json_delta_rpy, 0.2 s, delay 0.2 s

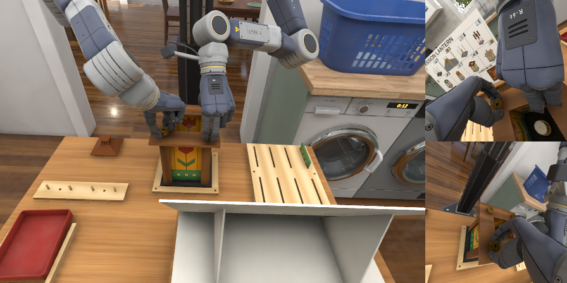R 503 -53 188, 0 1 -100, -87 49 0, 20, tips 14 29 124, 24 64 125, 6 64 125, -10 42 56, -22 42 51. L 503 58 188, 0 -1 -100, -98 -17 0, 20, tips 15 -29 125, 23 -64 125, 6 -63 125, -10 -42 57, -22 -41 51. Base. Camera 973 46 577, -74 4 -67, 0 100 6

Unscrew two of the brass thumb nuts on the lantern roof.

{"right": {"position": {"x": -0.8, "y": -0.9, "z": 0.1}, "rotation": {"roll": 0.3, "pitch": 0.0, "yaw": -23.6}, "grip": 0.29, "thumb": {"thumb_x": 0.6, "thumb_y": -1.0, "thumb_z": -0.7}, "index": {"index_x": 0.2, "index_y": 1.7, "index_z": 0.1}, "middle": {"middle_x": 0.0, "middle_y": 1.4, "middle_z": 0.2}}, "left": {"position": {"x": -0.7, "y": 0.0, "z": 0.4}, "rotation": {"roll": 0.1, "pitch": -0.1, "yaw": -23.7}, "grip": 0.31, "thumb": {"thumb_x": -0.4, "thumb_y": 4.4, "thumb_z": -0.7}, "index": {"index_x": 0.1, "index_y": -3.3, "index_z": 0.1}, "middle": {"middle_x": 0.0, "middle_y": -1.5, "middle_z": 0.2}, "little": {"little_x": 0.2, "little_y": 0.4, "little_z": 1.4}}}
